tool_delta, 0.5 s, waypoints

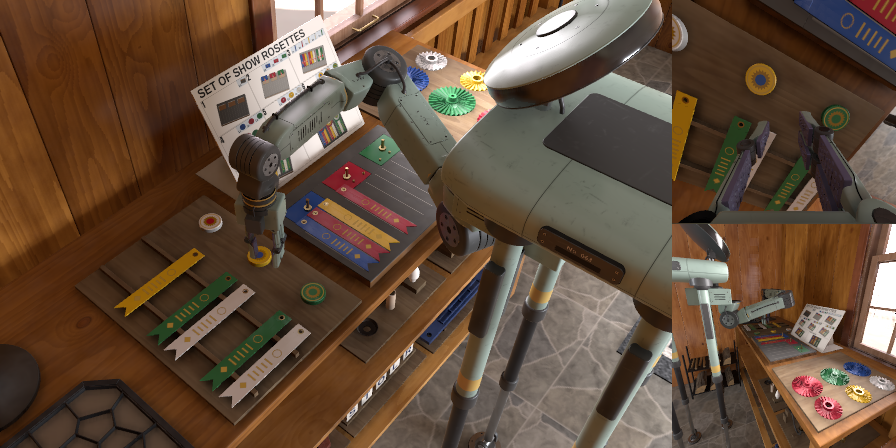R -141 1030 908, 0 100 -1, 97 -1 -23, 37. Base. Camera 1132, 0 72 69, 100 0 0

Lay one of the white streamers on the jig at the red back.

R410445509500500544500
